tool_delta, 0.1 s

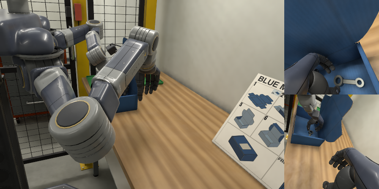R 16 297 682, -1 100 1, 20 0 98, 46, tips 14 17 124, 21 78 125, 4 77 125, -13 77 122, -27 80 109. L -90 423 949, 0 100 1, -74 1 -67, 41, tips 15 -19 124, 24 -75 125, 6 -75 125, -10 -40 66, -21 -39 59. Base. Camera 1321, 2 40 91, 100 -6 0

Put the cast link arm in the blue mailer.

R500500500500500500499t500500500i500500500m499500500l500500500 L494500451500500500499t500501500i500500500m500501500r500500500l500500500 B500500500
